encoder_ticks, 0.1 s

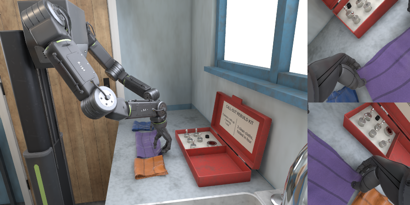R joints 25 13 -55 69 22 -70 45, 430 -64 31, -47 0 -88, 88 0 -47, 23, tips 12 22 104, 18 57 105, 4 57 105, -10 57 102, -23 59 92. L joints 29 28 -65 76 34 -63 47, 429 149 31, -47 0 -88, -88 -1 47, 22, tips 13 -22 105, 17 -57 106, 3 -57 105, -10 -57 102, -23 -59 92. Torso joints 936. Base. Camera 348 -926 514, 8 96 -28, 99 -9 -5
2337,2197,1419,2836,2302,1254,2562,23,12,22,104,18,57,105,4,57,105,-10,57,102,-23,59,92,2382,2369,1313,2907,2435,1329,2587,22,13,-22,105,17,-57,106,3,-57,105,-10,-57,102,-23,-59,92,936,0,0,2048

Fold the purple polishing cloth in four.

2345,2195,1419,2830,2306,1254,2559,23,12,21,104,18,57,105,4,57,105,-10,57,102,-23,59,92,2388,2366,1316,2901,2439,1328,2581,23,13,-22,104,17,-57,106,3,-57,105,-10,-57,102,-23,-59,92,936,0,0,2048
